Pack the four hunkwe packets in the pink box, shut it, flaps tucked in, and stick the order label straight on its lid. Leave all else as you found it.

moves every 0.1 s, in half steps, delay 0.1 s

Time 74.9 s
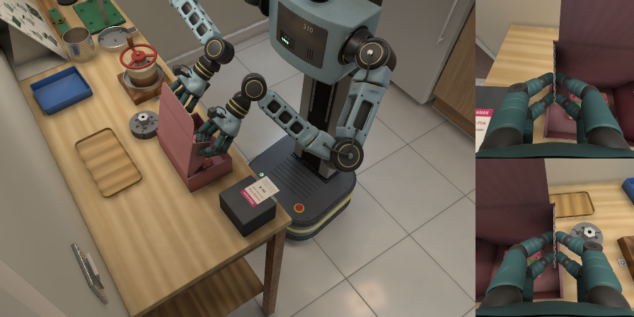C553 R447735469432563462453503588000t519494630i519507630m481507630r481494631e448677554 L472735429437562453439498579000t519506631i519493631m481494631r481507631e566739428

R518522512486492529500 L523522509483508526500e563384422
R510518515494480523500 L523520499484520516500e564398441
R504512514501476516500 L518512495486524504500e554428462
R501506512504482509500 L512506497492520498500
R498502508505488504500
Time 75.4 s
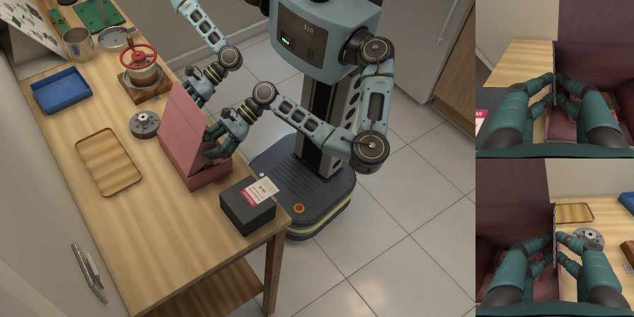C553 R449738470426548453448501585000t519494630i519507630m481507630r481494631e449679551 L475738430427547451444499583000t519506631i519493631m481494631r481507631e577720415

hold
L503498501
R501500502
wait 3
L501498502
L498498501
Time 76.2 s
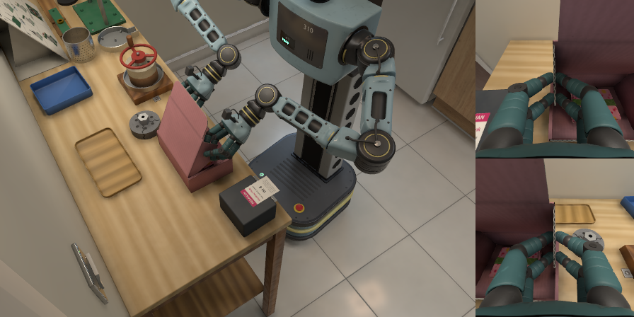C553 R449738471427548452444499583000t519494630i519507630m481507630r481494631e448678553 L475739430425548453447501585000t519506631i519493631m481494631r481507631e580718414

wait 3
L501498502
hold
Lt500493497i500510496m500509496r500491496
Lt500498499i500503499m500503499r500497499
Lt500501500i500499500m500499500r500501500
Lt500503500i500497500m500497500r500503500
Lt500505500i500495500m500495500r500505500
Lt500507500i500493500m500493500r500507500
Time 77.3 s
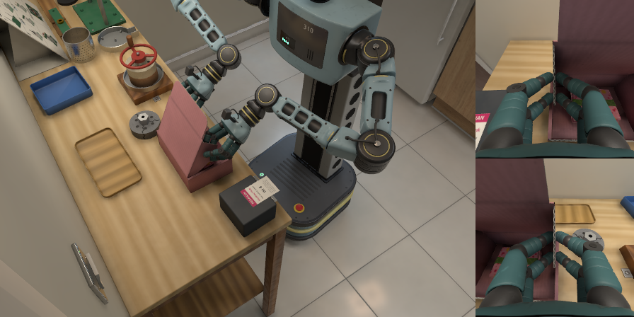C553 R449738471427548452444499583000t519494630i519507630m481507630r481494631e448678553 L475738430425548453447501585002t519508631i519490632m481491631r481509631e580718414

Li500496500m500494500r500504500
Lt500503500m500495499
L504498502
L517490511m500500499
L529482519m500502500
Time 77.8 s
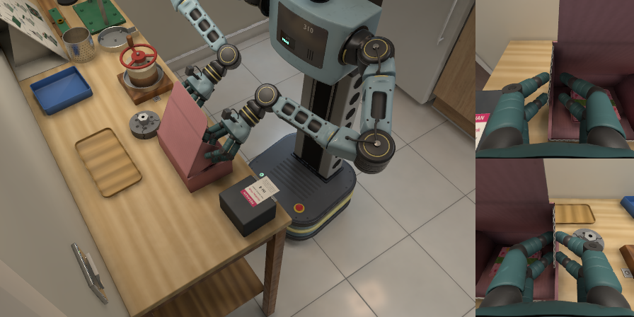C553 R449738471427548452444499583000t519494630i519507630m481507630r481494631e448678553 L475738430425548453447501585013t519515631i519485632m481483631r481514631e580718414

L542472527
L548464533501500497500
L538448539507502488500
L524432544511506476500i500501499m500501500
L505418547517508467500
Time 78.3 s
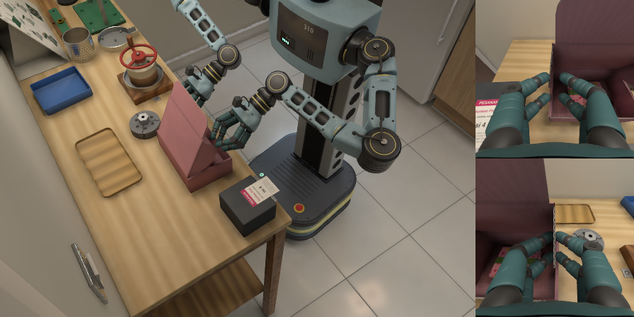C553 R449738471427548452444499583000t519494630i519507630m481507630r481494631e448678553 L483731436427551455448501585013t519515631i519485632m481485631r481514631e582715413

L494412549519510461500
L488410547522512457500
L483412547522514457500
Re498502501 L476414543522514457500e417426531
L465418538523512458500e422414538
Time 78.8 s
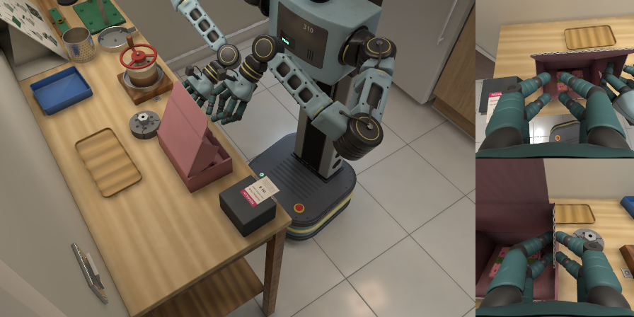C553 R449738471427548452444499583000t519494630i519507630m481507630r481494631e448678553 L481714445442575469455502589012t519515631i519486631m481486631r481514631e567704415

L448428530522512461500e421414548
L432446521518510466500e432416553
L437480511512506478500
R501500502 L452514501
Ri500490496 L468538492
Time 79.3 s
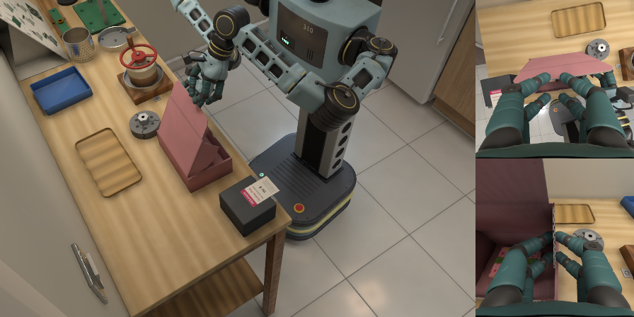C553 R449738471427548452444499583000t519493630i519507630m481507630r481494631e448679553 L470704450461591483461500592012t519515631i519486631m481486631r481514631e552687424

L480546492
L500540500497500509500
L518532512493500519500
L531530518489500527500
L534532518488500532500
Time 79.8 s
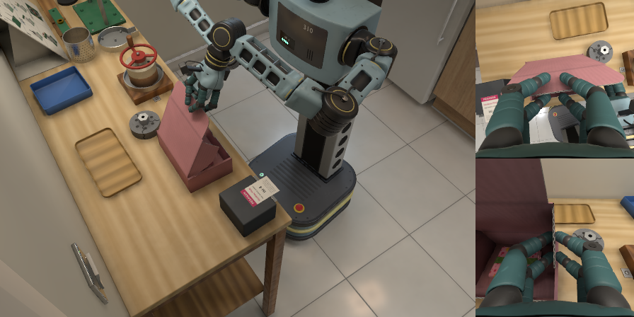C553 R449739471427548451444499583000t519493630i519507630m481507630r481494631e448679553 L468712450456588481461500592012t519514631i519486631m481486631r481514631e552690423

L531538518487502535500t500499499
L527540518486502536500
L522542514488502529500
L518538512492500520500t499500500
L513526508
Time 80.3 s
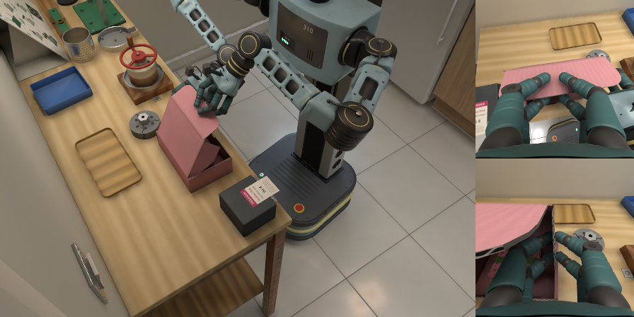C553 R449739471427548451444499583000t518493630i519506630m481507631r481494631e448679553 L473720453436572473462500592011t519513630i519486631m481486631r481514631e562698417

hold
Lt499501501
hold
L501502502
hold
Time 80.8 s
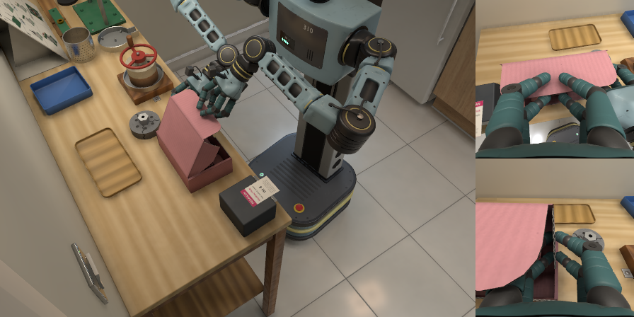C553 R449739471427548451444499583000t518493630i519506630m481507631r481494631e448679553 L474721454435571473461500592011t518513631i519486631m481486631r481514631e563699416

hold
hold
Rt500504499i500495498m500493497r500506497
Rt500501500i500501500m500501500r500500501
Rt500498500i500502500m500502500r500498500 Lt500502501
Rt500496500i500504500m500504500r500496500
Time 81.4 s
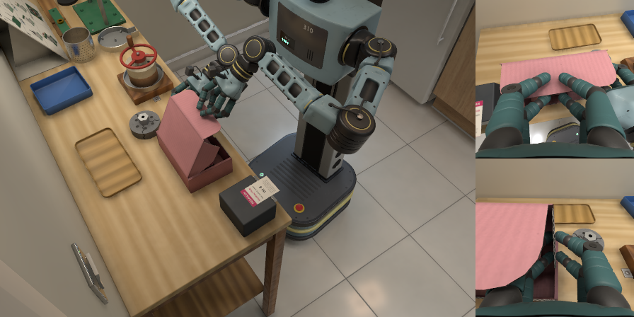C553 R449739471427548452444499583000t518492631i519508631m481509631r481493631e448679553 L474721454435571473461500592011t518513631i519486631m481486631r481514631e563699416

Rt500489500i500510500m500510500r500488500
Rt500478500i500522500m500523499r500477500
Rt500472501i500529501m500529500r500470500
Rt500479500i500523500m500522500
hold
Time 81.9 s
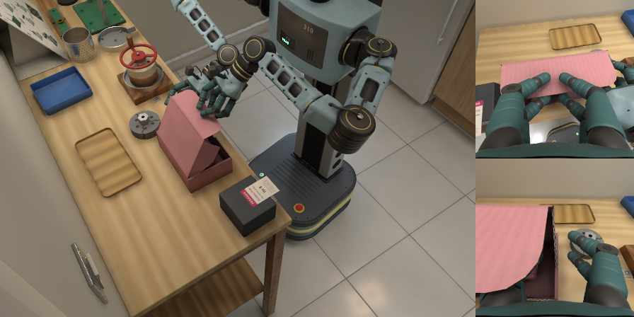C553 R449739471427548452444499583049t518466632i519532632m481533631r481468632e448679553 L474721454435571473461500592011t519514631i519486631m481486631r481514631e563699416

Lt500502500
hold
hold
R508498504502500499500
R519496514504500492500 Lt500501500
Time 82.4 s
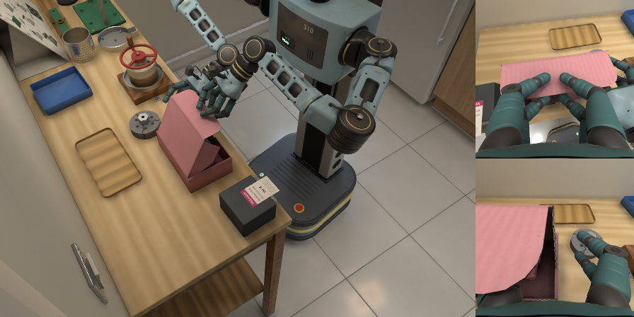C553 R449739471427548452444499583065t518459631i519540631m481541631r481459631e448679553 L474721454435571473461500592012t519515631i519486631m481486631r481514631e563699416

R532494522509498484500
R543494529514496478500
R550492536518494473500
R555492543521492470500
R544492545523484470500
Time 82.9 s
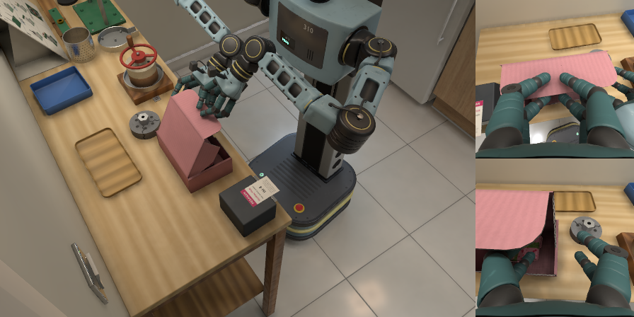C553 R456738476435561455442499582065t518459631i519540631m481541631r481459631e448677557 L474721454435571473461500592012t519515631i519486631m481486631r481514631e563699416

R519494543523474473500e497496579
R496494541521466477500 Lt499500501
R482494538518462481500
R478494536517460482500
R477494534518460483500
